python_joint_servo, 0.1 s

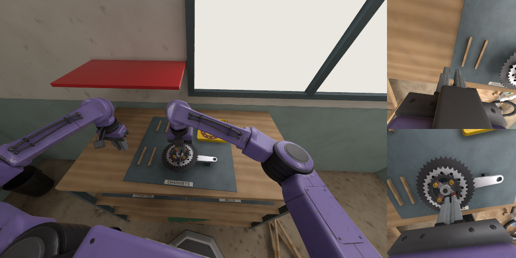R joints 88 -7 99 73 -54 -121 -67, 444 141 124, 1 0 -100, 14 -99 0, 4. L joints 95 92 91 120 -47 -118 75, 398 407 123, 0 0 -100, 13 -99 0, 16. Torso joints 730. Base. Head 13 46. Camera 129 18 597, 68 15 -72, 22 -98 0
right.servo_j([1.534, -0.125, 1.722, 1.273, -0.937, -2.108, -1.168])
right.gripper.move(0.004)
left.servo_j([1.664, 1.600, 1.588, 2.089, -0.827, -2.055, 1.315])
left.gripper.move(0.016)
torso.move(0.730)
base.move(0.000, 0.000, 0.000)
head.move(0.220, 0.800)

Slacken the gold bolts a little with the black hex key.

right.servo_j([1.635, -0.118, 1.610, 1.298, -0.867, -1.976, -0.606])
right.gripper.move(0.000)
left.servo_j([1.665, 1.600, 1.590, 2.088, -0.823, -2.060, 1.317])
torso.move(0.728)
head.move(0.218, 0.801)
